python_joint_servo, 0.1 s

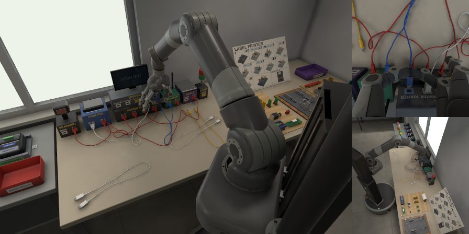R joints 41 53 4 74 -16 61 -106, 596 -404 99, 4 5 -100, 63 77 7, 0, tips 0 -12 158, 30 95 176, 0 8 161, -30 97 176. Torso joints 797. Base. Camera 54 460 816, 35 -69 -63, -90 -44 -2
arm.servo_j([0.716, 0.931, 0.073, 1.294, -0.278, 1.071, -1.849])
arm.gripper.move(0.000)
arm.move_thumb(0.000, -0.012, 0.158)
arm.move_index(0.030, 0.095, 0.176)
arm.move_middle(0.000, 0.008, 0.161)
arm.move_ring(-0.030, 0.097, 0.176)
torso.move(0.797)
base.move(0.000, 0.000, 0.000)

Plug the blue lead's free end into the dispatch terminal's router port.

arm.servo_j([0.716, 0.936, 0.072, 1.275, -0.283, 1.087, -1.855])
arm.move_thumb(0.000, -0.007, 0.155)
arm.move_middle(0.000, -0.002, 0.155)
arm.move_ring(-0.030, 0.098, 0.175)
